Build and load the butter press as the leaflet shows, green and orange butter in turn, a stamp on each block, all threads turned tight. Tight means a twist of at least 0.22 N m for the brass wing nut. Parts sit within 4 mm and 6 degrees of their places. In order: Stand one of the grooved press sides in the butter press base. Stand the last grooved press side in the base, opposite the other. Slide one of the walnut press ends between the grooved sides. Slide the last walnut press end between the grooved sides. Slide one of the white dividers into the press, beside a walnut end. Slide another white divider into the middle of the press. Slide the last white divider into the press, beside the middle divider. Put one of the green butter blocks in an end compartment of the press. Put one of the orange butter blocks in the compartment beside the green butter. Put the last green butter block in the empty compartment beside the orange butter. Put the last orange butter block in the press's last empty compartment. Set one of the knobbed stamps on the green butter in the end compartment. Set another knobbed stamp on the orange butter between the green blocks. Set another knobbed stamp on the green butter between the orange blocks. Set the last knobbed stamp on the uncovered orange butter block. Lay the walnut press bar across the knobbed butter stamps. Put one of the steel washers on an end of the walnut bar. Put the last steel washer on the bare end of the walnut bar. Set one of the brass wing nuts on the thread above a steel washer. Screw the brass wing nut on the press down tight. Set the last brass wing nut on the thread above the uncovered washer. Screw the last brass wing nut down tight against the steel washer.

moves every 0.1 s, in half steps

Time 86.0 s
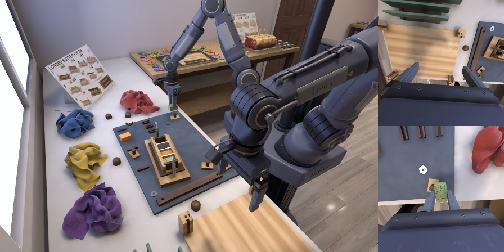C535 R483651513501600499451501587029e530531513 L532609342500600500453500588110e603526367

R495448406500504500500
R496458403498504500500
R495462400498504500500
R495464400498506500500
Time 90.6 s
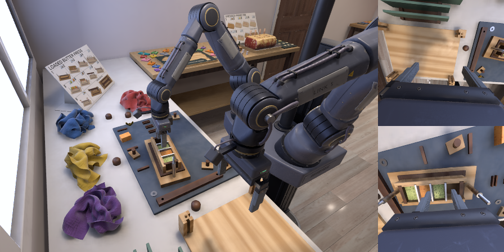C535 R476648435499600499461500592050e518537475 L532609342500600500453500588110e603526367

R432490544500490498500
R418504550500490500500
R420512551500488500500
R420514553500488500500
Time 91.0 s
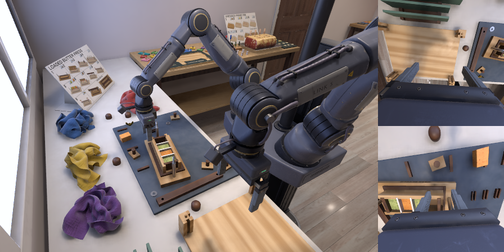C535 R458650446500600499454501589050e510542480 L532609342500600500453500588110e603526367

R418516552500490500500
R420518551500490500500
R420518553500488500500
R424520550500488500500
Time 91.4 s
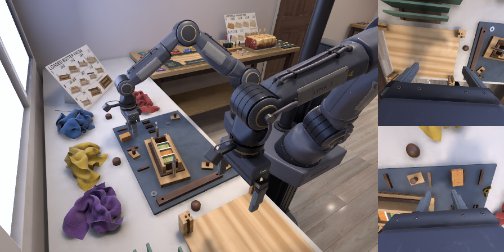C535 R440654457501600499446501584050e501552484 L532609342500600500453500588110e603526367

R432522545501490502500
R449524533501492502500
R471520520
R488510509500498500500
